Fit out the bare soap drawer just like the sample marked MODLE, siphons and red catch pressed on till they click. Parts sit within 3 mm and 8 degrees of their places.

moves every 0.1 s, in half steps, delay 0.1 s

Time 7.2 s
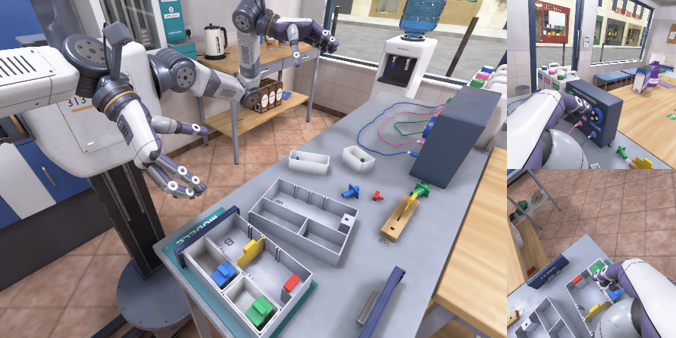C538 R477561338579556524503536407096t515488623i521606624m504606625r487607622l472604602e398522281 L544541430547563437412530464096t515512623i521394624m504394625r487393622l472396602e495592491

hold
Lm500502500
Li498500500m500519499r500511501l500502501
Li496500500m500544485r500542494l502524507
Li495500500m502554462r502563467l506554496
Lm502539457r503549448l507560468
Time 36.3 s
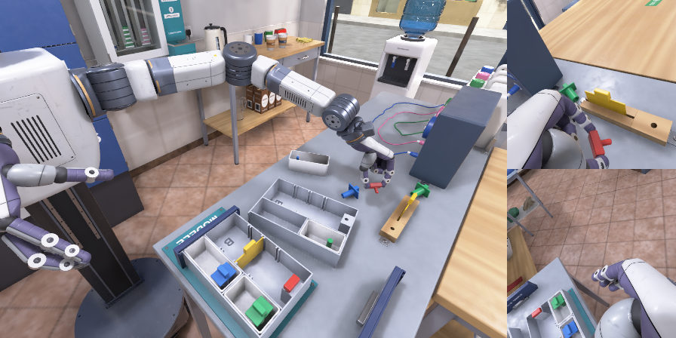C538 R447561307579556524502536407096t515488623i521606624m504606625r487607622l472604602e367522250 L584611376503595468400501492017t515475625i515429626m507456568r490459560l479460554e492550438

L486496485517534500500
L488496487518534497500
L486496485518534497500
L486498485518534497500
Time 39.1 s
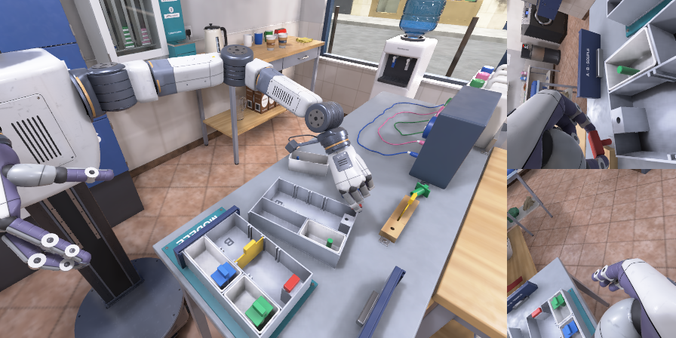C538 R447561307579556524502536407096t515488623i521606624m504606625r487607622l472604602e367522250 L564609357553584494510501600017t515475625i515429626m507456568r490459560l479460554e489553443

L484504492497536482500
L486504491495536484500
L487506492494534485500e498506504
L488508494494532485500e500506500
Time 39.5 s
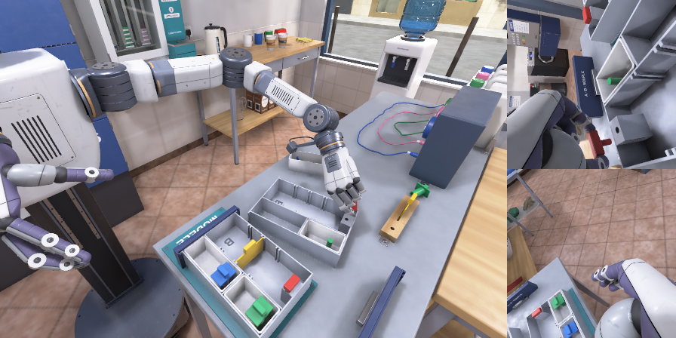C538 R447561307579556524502536407096t515488623i521606624m504606625r487607622l472604602e367522250 L561610355560577478534500594017t515475625i515429626m507456568r490459560l479460554e488555445

L490508493495528486500e500506500
L492508493494522489500
L495506496495514494500
hold
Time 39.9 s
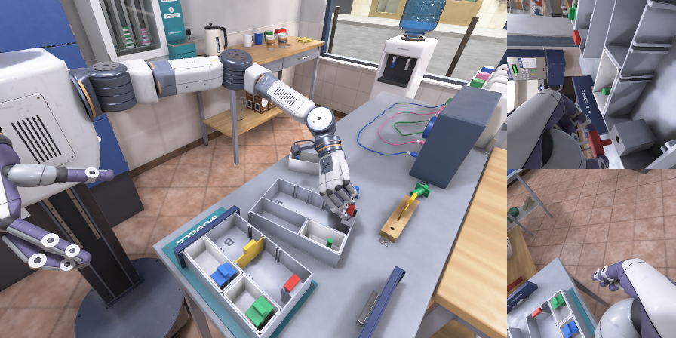C538 R447561307579556524502536407096t515488623i521606624m504606625r487607622l472604602e367522250 L559611353561570463552500585017t515475625i515429626m507456568r490459560l479460554e488556445

hold
hold
L501504502501502502500
L502508503500504503500
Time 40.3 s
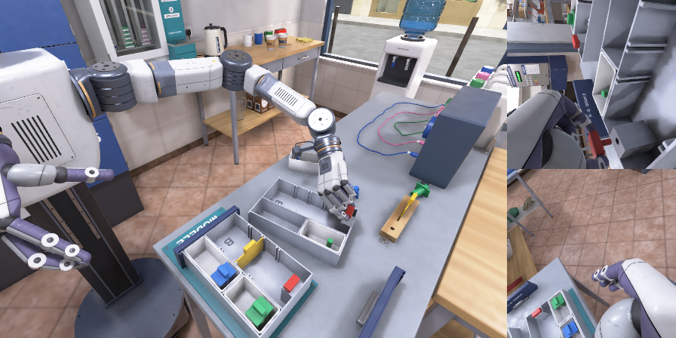C538 R447561307579556524502536407096t515488623i521606624m504606625r487607622l472604602e367522250 L558611353561569461554500584017t515475625i515429626m507456568r490459560l479460554e488557445

L502512503
L501514502
L500514500
L500514500
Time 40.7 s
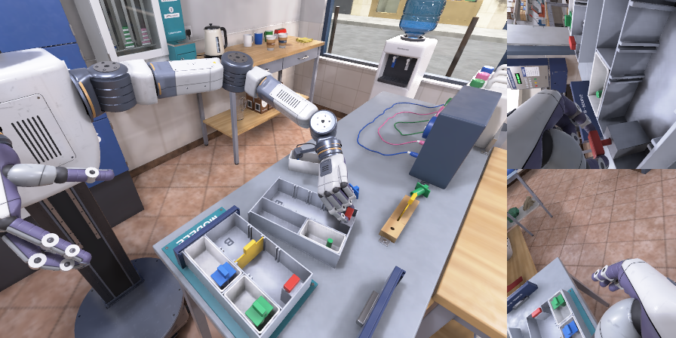C538 R447561307579556524502536407096t515488623i521606624m504606625r487607622l472604602e367522250 L559614353559570459556501583017t515475625i515429626m507456568r490459560l479460554e488558445

L500514500
L500514500
L500510500
hold
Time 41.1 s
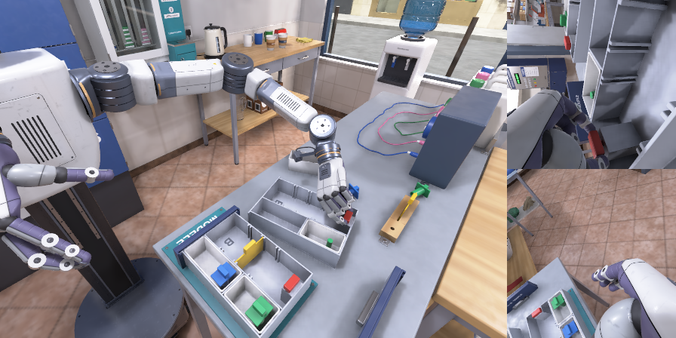C538 R447561307579556524502536407096t515488623i521606624m504606625r487607622l472604602e367522250 L559617353559570459556501583017t515475625i515429626m507456568r490459560l479460554e488559444

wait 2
Lt500498500i500502500
Lt501500500i500501500
Lt500502500i500498500
Lt500504500i500496500
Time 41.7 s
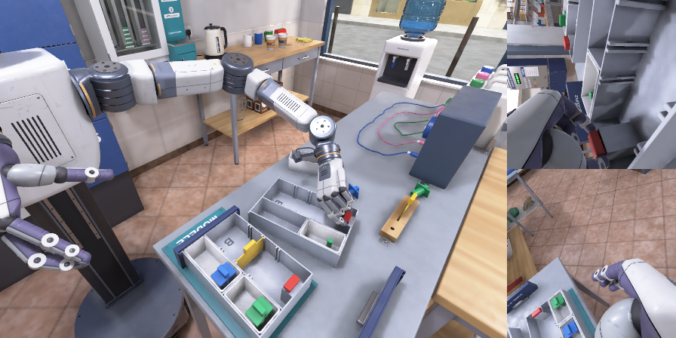C538 R447561307579556524502536407096t515488623i521606624m504606625r487607622l472604602e367522250 L558617353559570459556501583018t515476625i515429626m507456568r490459560l479460554e488559444

Lt500504500i500495500
Lt500504500i500498500m500500502r500500502l500500501
Lm500501504r500500503l500500502
Lm500501505r500499503l500500503
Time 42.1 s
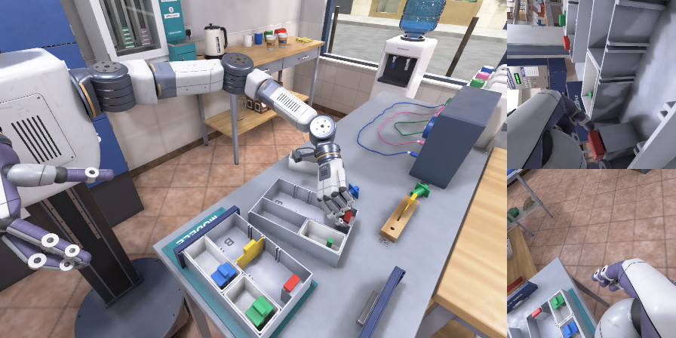C538 R447561307579556524502536407096t515488623i521606624m504606625r487607622l472604602e367522250 L559617353559570459556501583025t515480625i515425626m507456569r490459561l479460555e488559444

L500496500r500500502
L500488500m500500502r500500502l500500502
L500482500
L500478500m500500501r499500502l500501501
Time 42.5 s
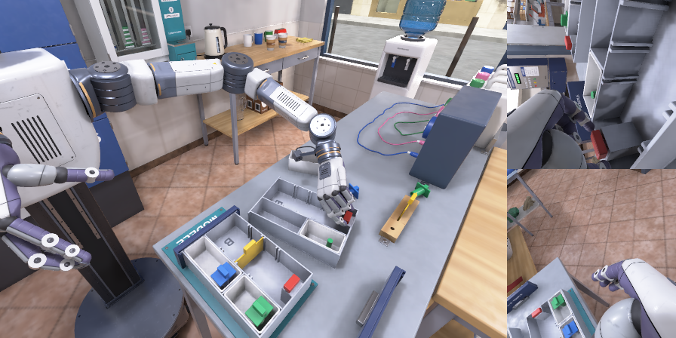C538 R447561307579556524502536407096t515488623i521606624m504606625r487607622l472604602e367522250 L559616353559570459556501583025t515481625i515425626m507457573r491459564l479460558e488558444

L504480505504500502500
L511488512506500505500r500501501l500501501
L517494520507500510500
L520498523508500511500
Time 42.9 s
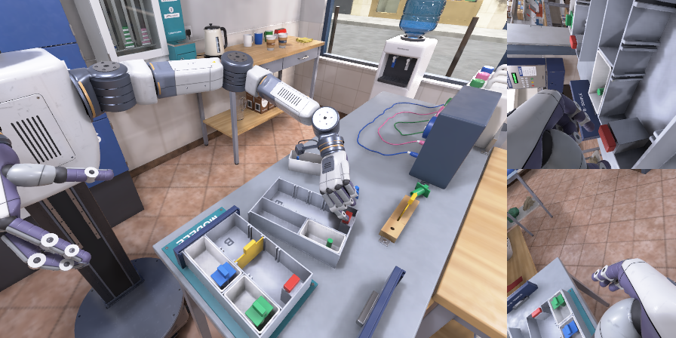C538 R447561307579556524502536407096t515488623i521606624m504606625r487607622l472604602e367522250 L560612355557572462556500583025t515481625i515425626m507457574r490460566l478461559e488557444

L516502518508500507500
L506506508505500504500
L501510502501500502500
L500512500
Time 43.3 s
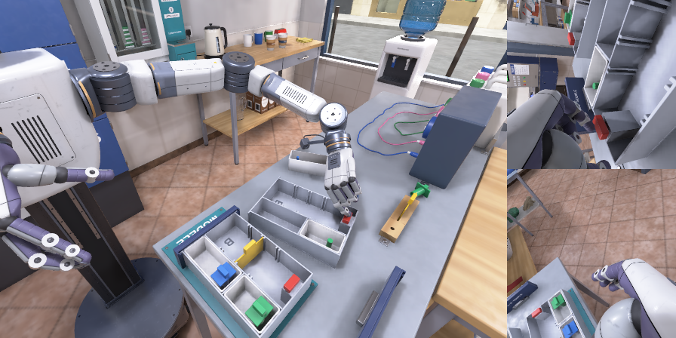C538 R447561307579556524502536407096t515488623i521606624m504606625r487607622l472604602e367522250 L562613358554577465556499583025t515481625i515425626m507457574r490460566l478461559e490557442

L500514500i501501500
L500520500
L501526502i501501500
L501532502
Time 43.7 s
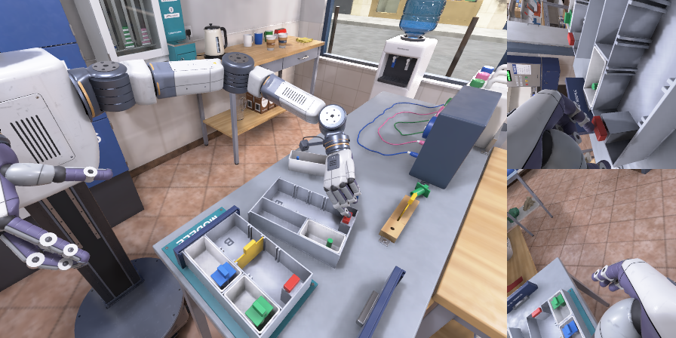C538 R446561307579556524502536407096t515488623i521606624m504606625r487607622l472604602e367522250 L562614358554576463555501583025t515481625i514426625m507457574r490460566l478461559e490558442

L503536500i502501500
L504538502
hold
Li503500501
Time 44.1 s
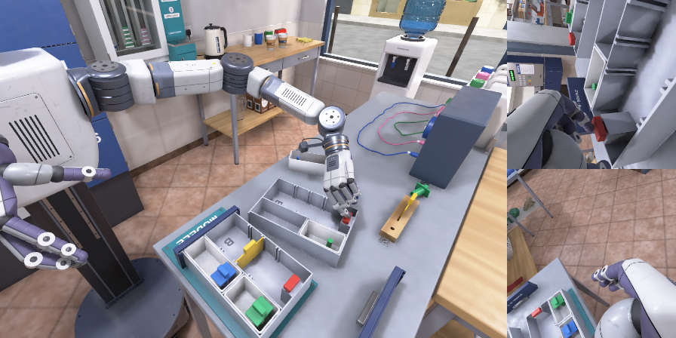C538 R446561307579556524503536407096t515488623i521606624m504606625r487607622l472604602e367522250 L562614358554575462555502583025t515481625i514426625m507457574r490460566l478461559e490559442

L504532502
L502524503
L503516500
L503508500i504501501
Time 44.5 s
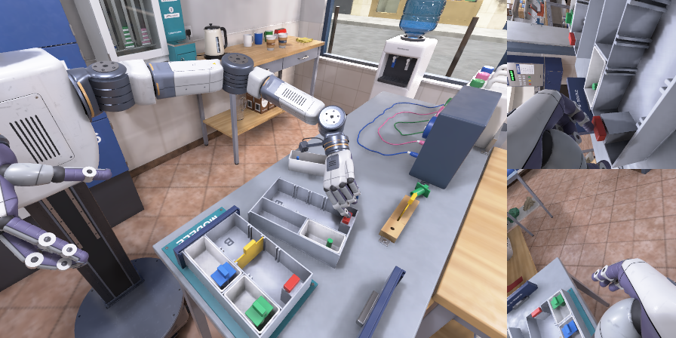C538 R446561307579556524502536407096t515488623i521606624m504606625r487607622l472604602e367522250 L562614358554575462555502583025t515481625i514425625m507457574r490460566l478461559e490559442

L503502500e502486499
L501494502e500486500
L501494502
L500496500
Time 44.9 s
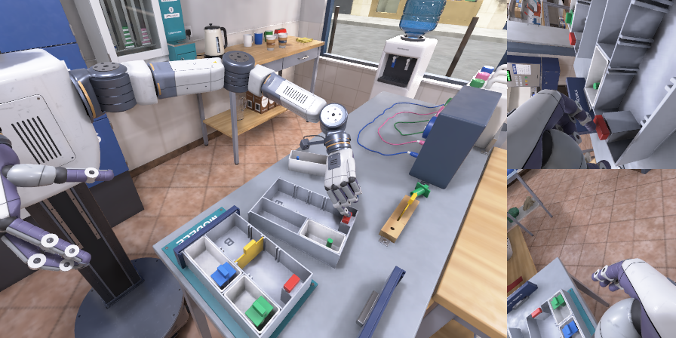C538 R447561307579556524502536407096t515488623i521606624m504606625r487607622l472604602e367522250 L562613358553576464556500583025t515481625i517426626m507457574r490460566l478461559e490557442

Li498500500
hold
L500500500i498500499
hold
L500504500
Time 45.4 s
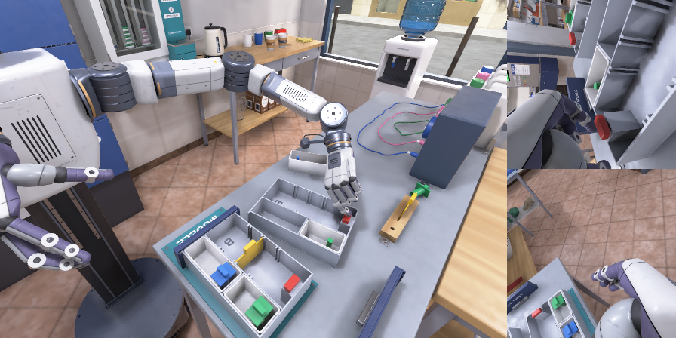C538 R447561307579556524502536407096t515488623i521606624m504606625r487607622l472604602e367522250 L562613358554577464556500583024t515481625i515426625m507457574r490460566l478461559e490556442

L500508500
L500514500
L500516500
L501522502
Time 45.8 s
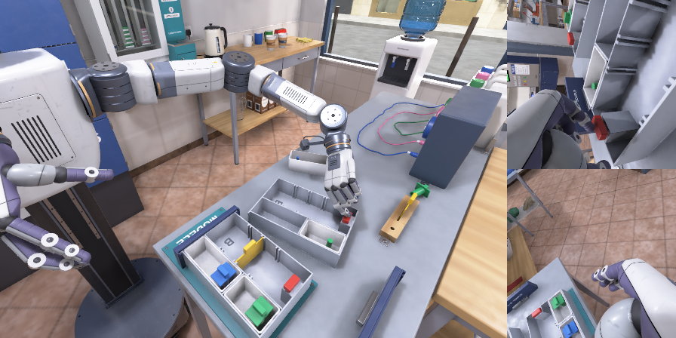C538 R447561307579556524502536407096t515488623i521606624m504606625r487607622l472604602e367522250 L562614358554576464556500583024t515481625i515426625m507457574r490460566l478461559e490557442

L501530502i501499501
L501536502
L501544502
L502548503i502498501
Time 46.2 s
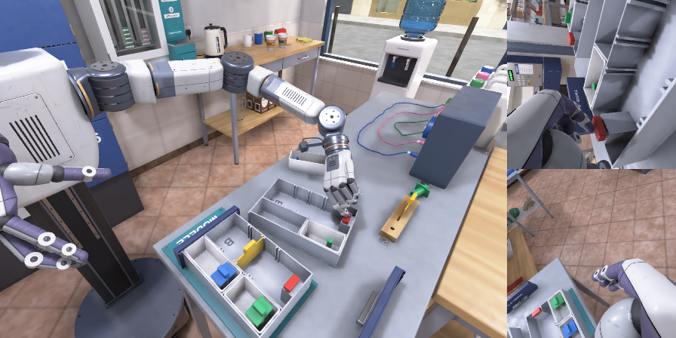C538 R446561307579556524503536407096t515488623i521606624m504606625r487607622l472604602e367522250 L562614358554575462555502583024t515481625i514427625m507457574r490460566l478461559e490558442

L504550502
L504550502
L503548500i503497502
L503538500
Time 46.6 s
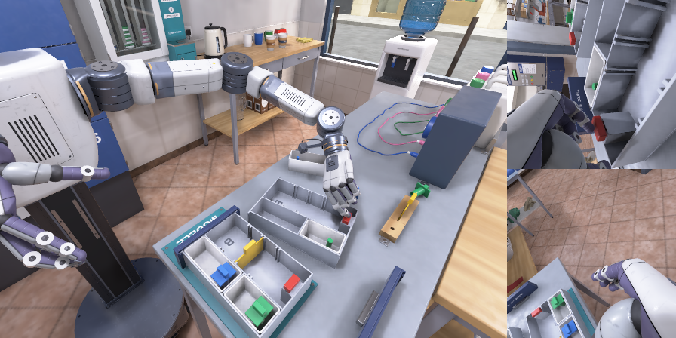C538 R445561307580556524503536407096t515488623i521606624m504606625r487607622l472604602e367522250 L562615358555574461555503583024t515481625i514427625m507457574r490460566l478461559e490558442

L503526500
L503516500
L503506500i504496501
L502496499
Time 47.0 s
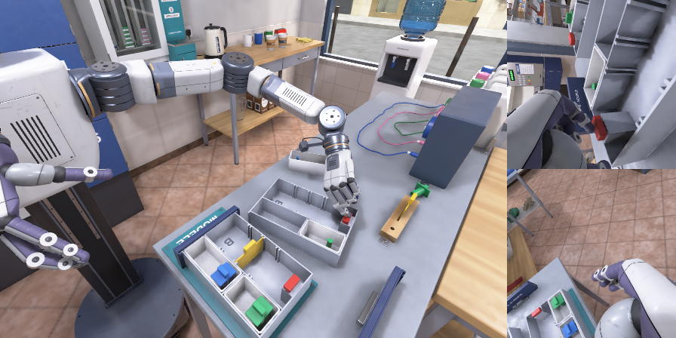C538 R446561307579556524502536407096t515488623i521606624m504606625r487607622l472604602e367522250 L562614358554576463555502583024t515481625i514426626m507457574r490460566l478461559e490558442

L500490497
L499492498
Li499500500
Li498502499
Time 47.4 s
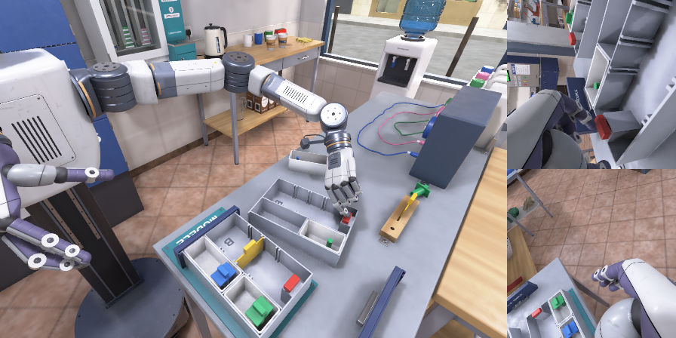C538 R447561307579556524502536407096t515488623i521606624m504606625r487607622l472604602e367522250 L562613358553577464556500583026t515481625i518423626m507457574r490460566l478461559e490557442

hold
Li499502499
L503498500500498500500t500488500i499512500
L508494501500494500500t500495499i500504499l501500500
L514494502500488500500t500496500i500503500
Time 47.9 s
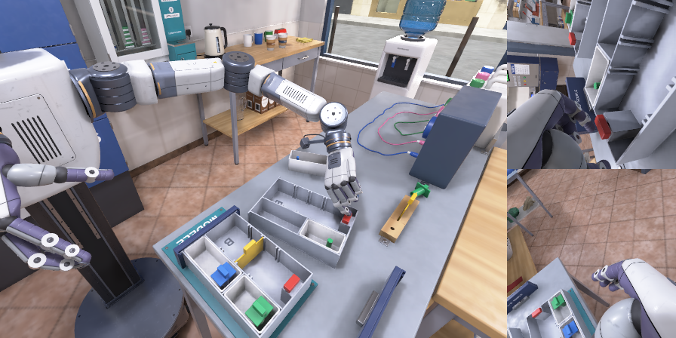C538 R447561307579556524502536407096t515488623i521606624m504606625r487607622l472604602e367522250 L562613358554577465556500583024t515481625i516426625m507457574r490460566l478461559e490557442

L520494503500482497500t500496500i500505500
L525494504500476497500t500496500i500503500
L534494505500470497500t500495500i500505500
L538496504502466499500t500496499i500504499
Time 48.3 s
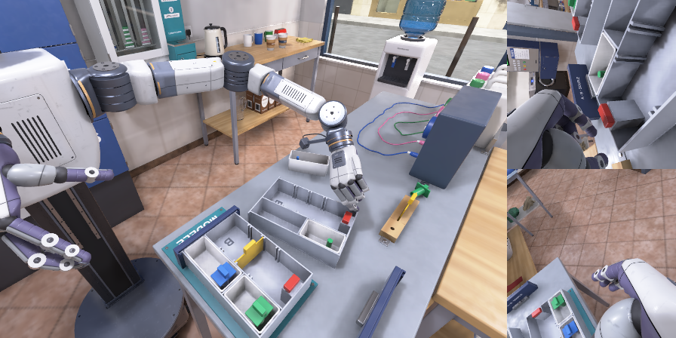C538 R447561307579556524502536407096t515488623i521606624m504606625r487607622l472604602e367522250 L566611359558576472545499589011t515472625i515435625m507457574r490460566l479461559e489556442

L541496505502464499500t500499500i500502500e506486491
L542494506500462497500t500496499i500503499e507484490
L542494506500462497500t500501500i500499500e508486487
Re500502500 L541496505500462497500i500499500e510484480
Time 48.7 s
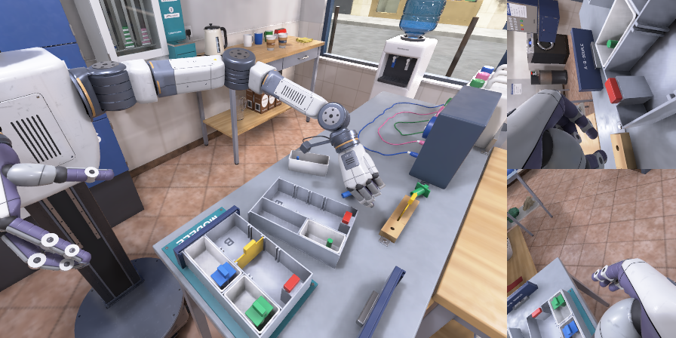C538 R447561307579556524502536407096t515488623i521606624m504606625r487607622l472604602e367522250 L575610361564576488521498598006t515468624i516438625m507457574r490460566l479461559e490554440

L544496505500462497500
L545496507500462497500
L544498505502462499500
L544498505502462499500
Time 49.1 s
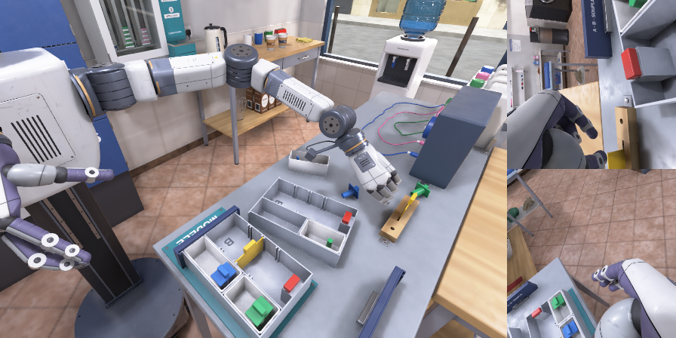C538 R447561307579556524502536407096t515488623i521606624m504606625r487607622l472604602e367522250 L584609363567574506494498600007t515469624i516437625m507457574r490460566l479461559e493551435

L544496505502460496500
L545498507502460496500
L544496505502462499500
L545498507502462499500e517494435
